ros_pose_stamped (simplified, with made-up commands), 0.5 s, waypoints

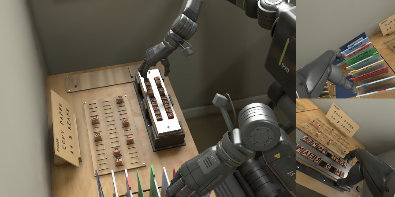R 409 -320 121, 0 1 -100, 99 -14 0, 64, tips 15 4 125, 24 84 126, 6 83 126, -10 40 66, -21 39 60. L 551 229 325, -1 0 -100, -100 0 1, 96, tips 15 12 123, 21 -106 124, 4 -106 125, -13 -107 122, -28 -104 102. Base. Camera 777 508 1015, -25 -61 -75, -93 37 1
right_pose: {position: {x: 0.4091, y: -0.3202, z: 0.1213}, orientation: {x: -0.754, y: -0.657, z: -0.004, w: 0.004}}
right_gripper: {position: 0.0640}
right_thumb: {thumb_x: 0.0148, thumb_y: 0.0044, thumb_z: 0.1247}
right_index: {index_x: 0.0236, index_y: 0.0836, index_z: 0.1258}
right_middle: {middle_x: 0.0060, middle_y: 0.0832, middle_z: 0.1255}
right_ring: {ring_x: -0.0096, ring_y: 0.0403, ring_z: 0.0659}
right_little: {little_x: -0.0212, little_y: 0.0389, little_z: 0.0596}
left_pose: {position: {x: 0.5506, y: 0.2287, z: 0.3249}, orientation: {x: 0.707, y: -0.707, z: -0.001, w: 0.002}}
left_gripper: {position: 0.0960}
left_thumb: {thumb_x: 0.0151, thumb_y: 0.0120, thumb_z: 0.1231}
left_index: {index_x: 0.0211, index_y: -0.1057, index_z: 0.1242}
left_middle: {middle_x: 0.0040, middle_y: -0.1062, middle_z: 0.1253}
left_ring: {ring_x: -0.0125, ring_y: -0.1069, ring_z: 0.1215}
left_little: {little_x: -0.0281, little_y: -0.1044, little_z: 0.1022}
base: {forward: 0.0000, left: 0.0000, turn_left: 0.000}

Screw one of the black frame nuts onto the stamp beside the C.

right_pose: {position: {x: 0.3819, y: -0.4350, z: 0.1002}, orientation: {x: -0.758, y: -0.652, z: -0.002, w: 0.000}}
right_gripper: {position: 0.0372}
right_thumb: {thumb_x: 0.0148, thumb_y: 0.0195, thumb_z: 0.1245}
right_index: {index_x: 0.0236, index_y: 0.0723, index_z: 0.1258}
right_middle: {middle_x: 0.0060, middle_y: 0.0723, middle_z: 0.1255}
right_ring: {ring_x: -0.0097, ring_y: 0.0396, ring_z: 0.0665}
right_little: {little_x: -0.0207, little_y: 0.0391, little_z: 0.0599}
left_pose: {position: {x: 0.5503, y: 0.2285, z: 0.3250}, orientation: {x: 0.707, y: -0.707, z: -0.001, w: 0.002}}
